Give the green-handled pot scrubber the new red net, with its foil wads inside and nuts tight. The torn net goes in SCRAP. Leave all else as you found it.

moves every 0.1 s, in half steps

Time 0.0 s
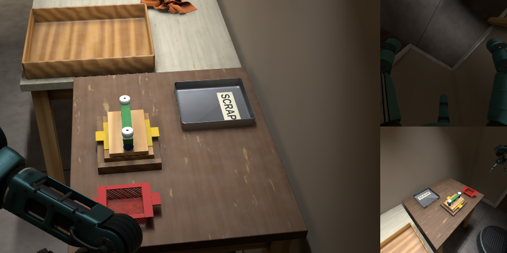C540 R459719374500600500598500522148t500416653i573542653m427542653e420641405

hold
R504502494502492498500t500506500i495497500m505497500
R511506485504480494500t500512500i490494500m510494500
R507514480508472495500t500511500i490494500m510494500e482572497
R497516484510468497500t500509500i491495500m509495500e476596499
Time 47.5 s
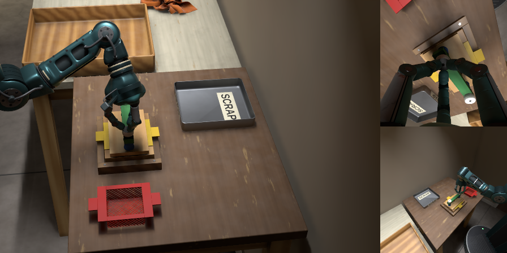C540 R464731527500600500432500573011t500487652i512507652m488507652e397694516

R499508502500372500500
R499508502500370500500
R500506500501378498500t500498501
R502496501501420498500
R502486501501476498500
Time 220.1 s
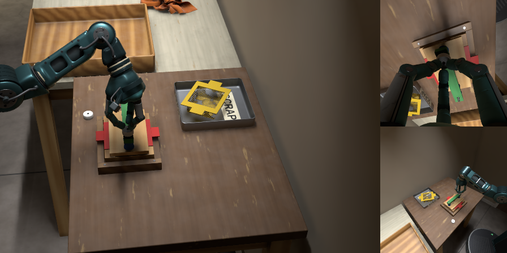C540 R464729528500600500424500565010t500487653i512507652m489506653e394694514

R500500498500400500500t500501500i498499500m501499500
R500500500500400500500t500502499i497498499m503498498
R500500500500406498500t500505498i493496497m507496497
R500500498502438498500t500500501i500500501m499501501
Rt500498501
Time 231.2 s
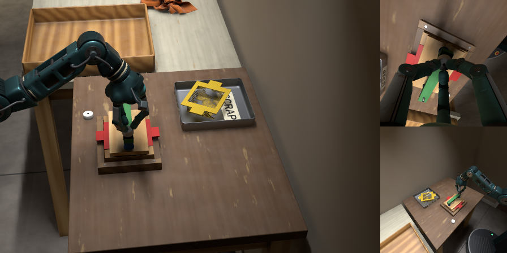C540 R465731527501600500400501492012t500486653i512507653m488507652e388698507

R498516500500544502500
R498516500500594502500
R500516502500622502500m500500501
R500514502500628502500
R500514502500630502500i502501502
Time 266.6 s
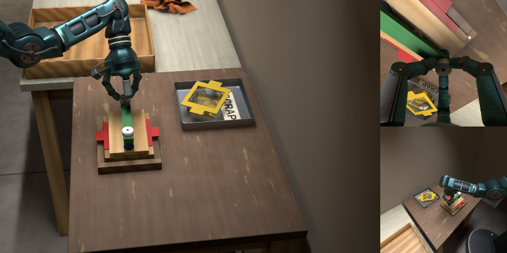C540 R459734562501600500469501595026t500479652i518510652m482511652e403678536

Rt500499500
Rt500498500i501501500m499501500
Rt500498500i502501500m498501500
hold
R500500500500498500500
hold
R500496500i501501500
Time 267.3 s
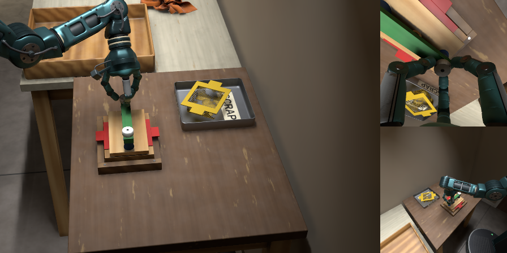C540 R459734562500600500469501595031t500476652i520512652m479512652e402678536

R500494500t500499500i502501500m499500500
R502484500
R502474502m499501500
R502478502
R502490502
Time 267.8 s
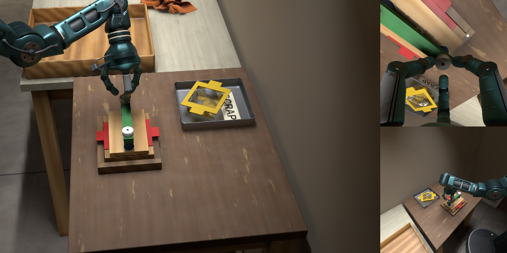C540 R459730562501600500469501595034t500475652i522513652m478513652e403678537

hold
R500500500
Rt500501500i499500500m501500500
R500498498t500507500i494497500m506497500
R500494498500498500500t500511500i490494500m510494500
R500496500500464500500t500511500i490494500m510494500
R500498500500420502500t500501499i498499499m502499499
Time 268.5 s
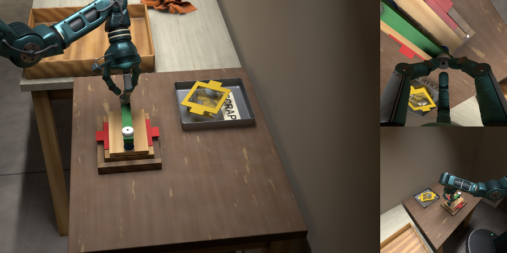C540 R459729562500600500460500592015t500485652i514508653m486508653e402679536

R500500500500392500500t500505498i494496497m506496497
R500498498500386500500t500503500i497498500m503498500
R498500498500384500500t500503500i496498499m503498499
R500500498500384500500t500505498i493496497m507496497
R500500498500384500500t500500501i500500501m500500501
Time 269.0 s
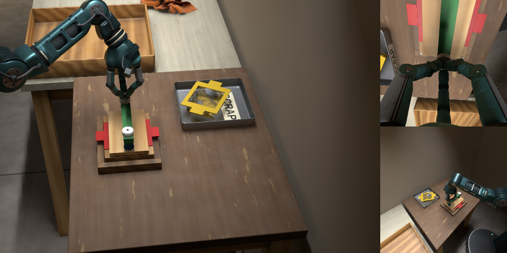C540 R459729562500600500401500517004t500489651i508505650m491505650e392690526

R502500498500388500500t500501500i498499500m502499500
R502500500502422498500t500497502i503502502m497502502
R502500500502466498500t500501499i499499499m501499499
Rt500499501i502501501m499501501
R498500500t500503499i497498499m503498499
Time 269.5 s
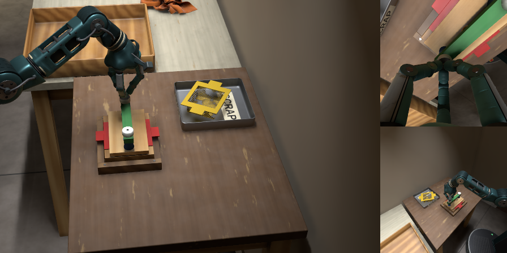C540 R459729562501600500407501462004t500489652i508505651m491505651e391693521

R498500500500500500500t500505498i494496497m506497497
R500510500t500503498i495497497m504497497
R500522500500502500500t500499500i501500500m499500500
R498520498500538502500t500496502i505503502m496503502
R498512498500580502500t500495502m495503502
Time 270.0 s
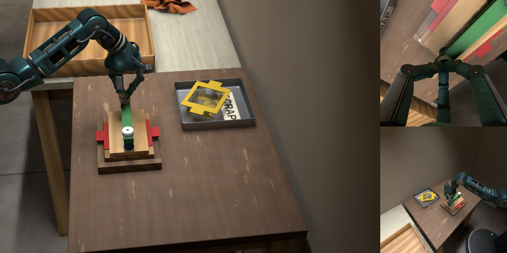C540 R459731562501600501404501470001t500491651i508504651m492504651e390693521

R498514500498608502500t500494502i505503502
R500514500498616502500t500494502i505503502
R498514500498620502500t500493503m495503503
R498514500500620502500i506503503
R498514500498618502500t500492504i506504503m494503503
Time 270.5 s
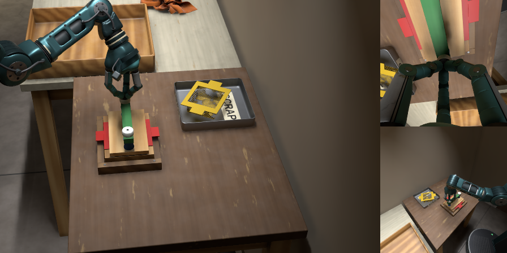C540 R459731562501600501423500564005t500489651i509505651m491505651e396686531

R498512500498614502500i506504504m494504503
R498504500498580502500t500492504i507504504
R498494498498534502500m494503503
R498492498498472502500t500493503m498501501
R498494498500422502500m502499499
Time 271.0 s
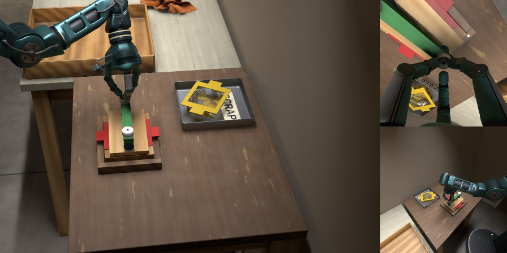C540 R460730563500600500460500592019t500481655i515509654m485509654e402679536

R496496498500392500500t500503499i498499499
R498498498500386500500t500505498i496498498
R500500498500384498500t500505498m502499499
R502500498500386500500
R500500498500384500500
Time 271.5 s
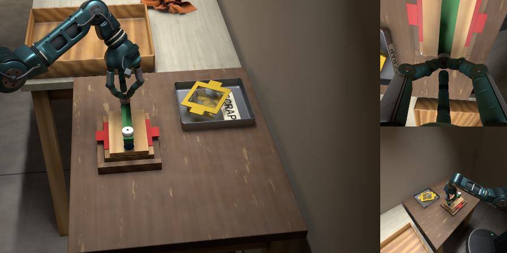C540 R459730562500600500401500517012t500486653i513507653m488507652e392691526

R500500498500388498500
R500510498500422498500
R500520500
R500520500500530502500
R498516500500580502500
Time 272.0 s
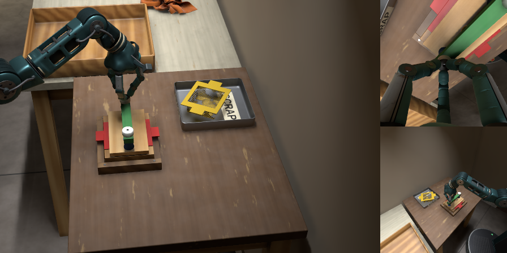C540 R459731562501600500407501464011t500486653i512507652m488507652e391693521

R500516502500610502500
R500516502500618500500
R500516502498620500500m499500501
R500516504498618500500
R500516504498618502500
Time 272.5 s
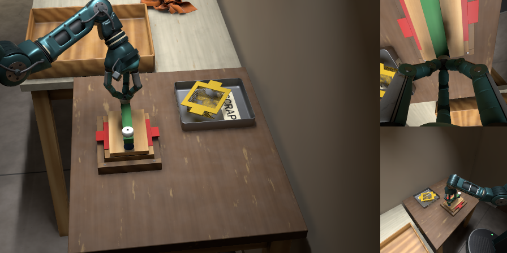C540 R459731562500600501422500563010t500486653i511506651m489506651e396686531

R500514502498616502500i501501502m498501502
R500504502498582500500
R500494502
R500492502498474500500i503502502
R500492500498422500500m498501502
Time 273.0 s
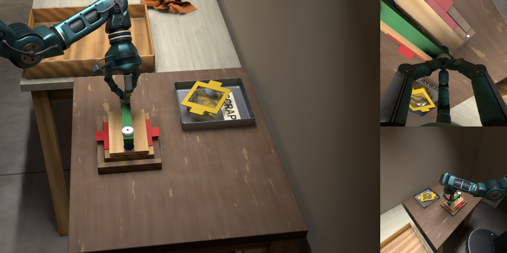C540 R459730562500600500466500594011t500485653i511507653m488507653e402679536

R496496498500394500500i501500500m500500499
R496498496500386500500i499500499
R500500496500386500500
R502500498500384498500
R502500500500384498500
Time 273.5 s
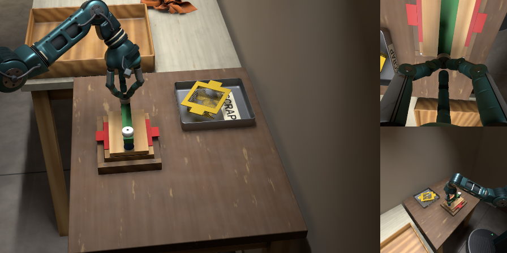C540 R459730562500600500401500517011t500486653i512507652m488507652e392691526

R500502498500388498500
R500510498500422500500
R500520498
R500520500500528500500
R498516500500580500500
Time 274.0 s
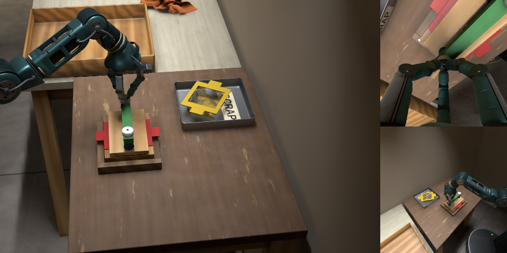C540 R459731562501600500405501470011t500486653i511507652m488507652e391693521

R498516502500610502500m500500501
R500516502498618502500
R500516502498620502500i502501502
R500516502498620500500
R500516502498620500500m499501502
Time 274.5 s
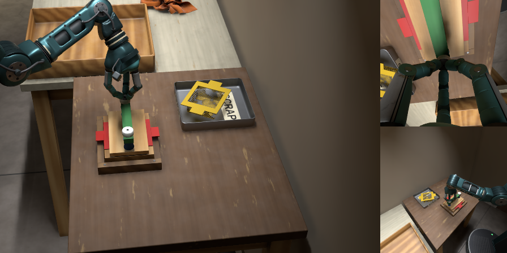C540 R459731562500600501416500555010t500486653i511506651m489506651e396686531

R500514502498616502500
R500504502498582502500i503502503
R500494500
R498492500498474500500t500501499m497502502
R498494500498422500500i504502502
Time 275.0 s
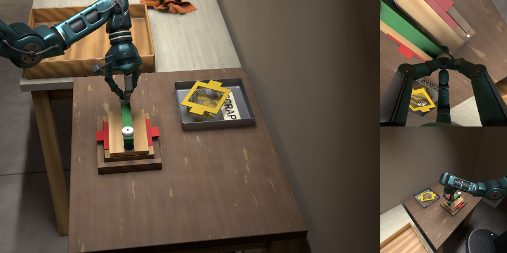C540 R460730562500600501466499594011t500486653i512507653m488507653e402679536

R496496498498392498500i500500499m500500499
R498496498500386498500
R500498498500384500500
R502500498500386500500
R502502498500384500500
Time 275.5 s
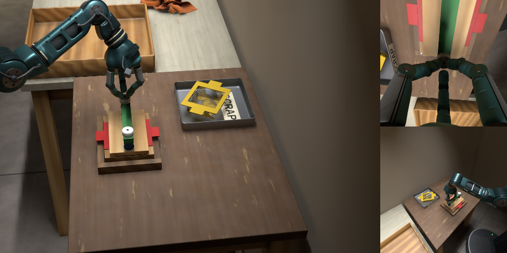C540 R459730563500600500401500517011t500486652i512507653m488507652e392691526

R500502498500388500500t500500501i499500500
R500510498500422498500
R500520500
R498520500500528500500
R498516500500580502500
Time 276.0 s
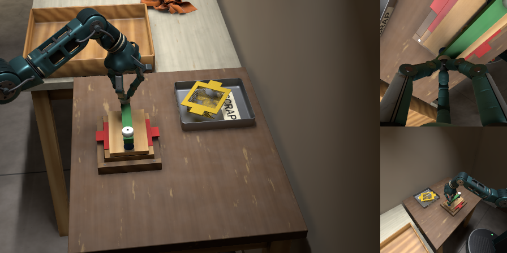C540 R459731562501600500405501470010t500486653i511506652m488507652e390693521

R500516502500610502500m500500501
R500516504500618502500i502501501
R500516504500620502500
R500516502498620502500
R500516502498618500500i502501502m498501502
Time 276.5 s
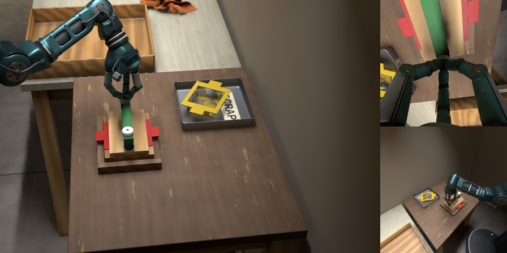C540 R459731562500600501422499563009t500486653i511506651m489506652e396686531

R500516502498616500500
R500516502496582500500t500500499i503502502
R500516500496538502500m497502502
hold
R498514500i504502503m496502503
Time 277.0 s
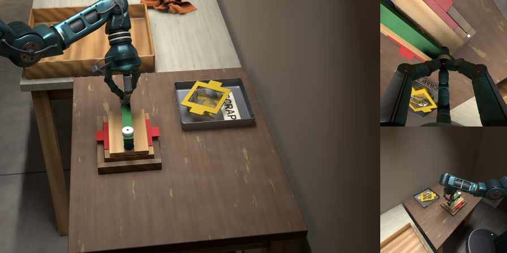C540 R459731562501600500468500595009t500486652i511506651m490506651e403678537

Rm495503503
Rt500501500
R498506500i505503503
R498496502498500500500m494503503
R498492502498466500500i506503503
R498494502500420500500m495503502
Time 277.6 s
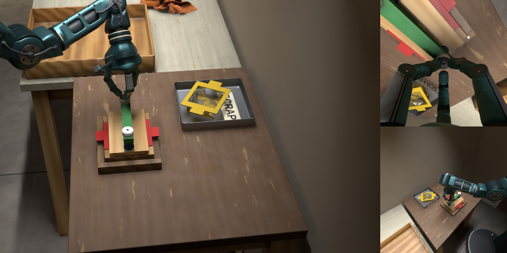C540 R459730563500600500460500592015t500486652i514508654m486508654e402679536

R498498498500392500500i499499499m501500499
R498498496500386500500i497498498m503498498
R500498496500386498500
R502500498500384498500
R500502500500384498500
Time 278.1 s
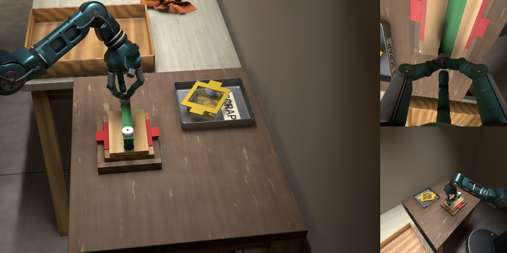C540 R459730562500600500400500506012t500486652i513507653m487507653e392691526

R500502498500388500500
R500510498500422500500
R502518498
R500520500500530500500
R498518500500580500500
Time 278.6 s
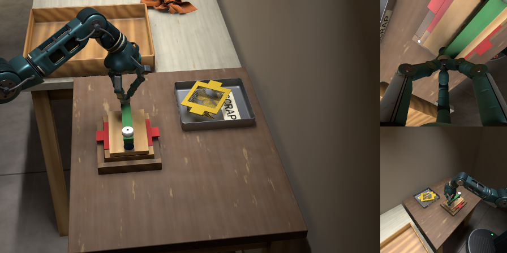C540 R459731562501600501402501478011t500486652i512507652m488507652e391693521

R498516500498610502500
R500516502498618502500i500500501
R500516502498620502500m500500501
R500516500498618500500
R500516500498618500500i502501502
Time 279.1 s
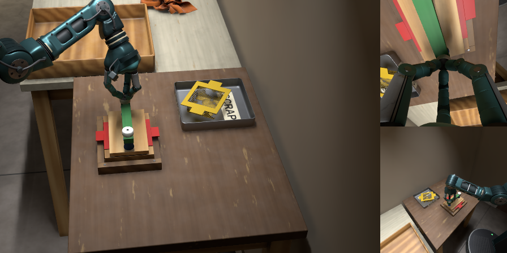C540 R459731562501600501429500571010t500486652i510506651m489506652e396686531

R500514500498616502500m499501502
R500506500496582502500
R498496500i503502503
R498492500498474500500t500501500m498501502
R498494500500422500500i503502502
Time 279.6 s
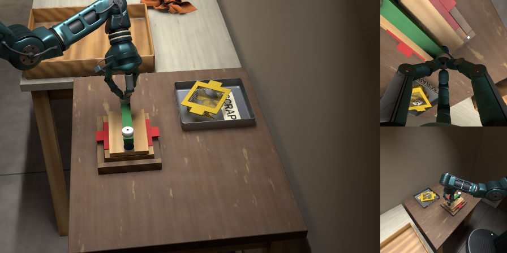C540 R460730563500600501453499588012t500486652i513507654m488507653e402679536

R498496498500394498500i501500500m499500500
R498498498498386498500i499500499m500500499
R500500498498384498500
R502500498500384500500
R500500498500386500500
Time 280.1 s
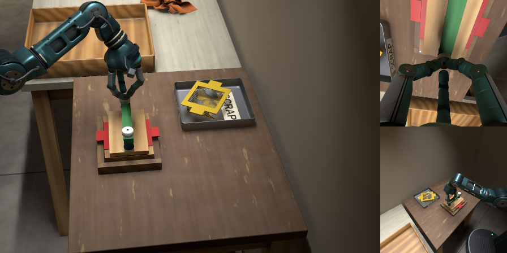C540 R459730562500600500400500507011t500487653i512507653m488507653e392691526

R500500498500388500500i500500499
R500510498500422498500
R500520498
R498520500500528502500
R498516500500580502500
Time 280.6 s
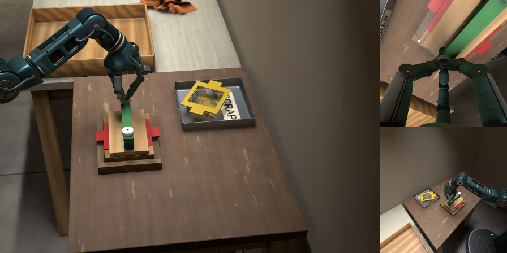C540 R459731562501600500405501470010t500487653i512507651m489507652e390693521

R500516500498610502500
R500516500498618502500i501500502
R500516500498620502500
R500516500498620500500m498501502
R500516502498618500500i502501502
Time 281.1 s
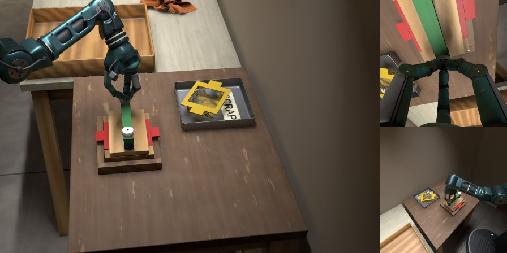C540 R459731562501600501429500571009t500486653i511506651m489506652e396686531

R500516502498616500500
R500506502498582502500m498501502
R500496502i503502503
R500494502498474500500t500500499m497502502
R498494500498422500500
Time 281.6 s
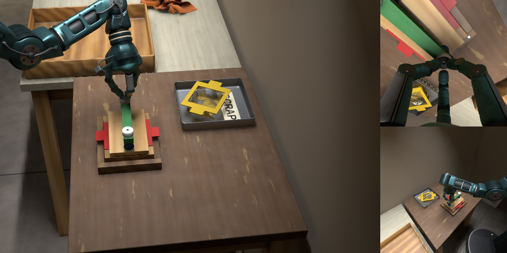C540 R460730563500600501453499588012t500486652i512507654m487507653e402679536

R496496498498392500500i501501500m499500500
R496498496500386498500m501499499
R500500496500386498500t500500501i499499499
R502500498500386500500i499499499
R502500500500384500500
